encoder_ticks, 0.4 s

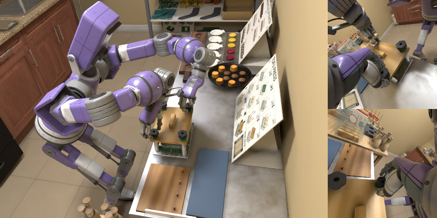R joints 154 29 -113 106 -61 114 6, 427 -163 131, 0 0 -100, -45 -89 0, 42, tips 14 18 124, 23 75 125, 6 75 125, -10 41 60. L joints 130 22 -85 67 128 -87 -69, 538 17 131, 0 1 -100, 46 89 1, 44, tips 15 -17 124, 24 -76 125, 6 -75 125, -10 -41 60. Torso joints 334. Base. Camera 728 -914 936, -24 72 -65, 97 23 -10
3803,2373,763,3249,1352,3345,2116,42,14,18,124,23,75,125,6,75,125,-10,41,60,3526,2300,1078,2816,3500,1058,1259,44,15,-17,124,24,-76,125,6,-75,125,-10,-41,60,334,0,0,2048

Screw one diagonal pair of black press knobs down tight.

3856,2440,783,3476,1100,3264,1709,43,14,18,124,23,75,125,7,76,125,-10,40,65,3633,2456,946,3141,3296,1423,1927,43,15,-17,124,24,-76,125,6,-76,125,-10,-40,65,334,0,0,2048
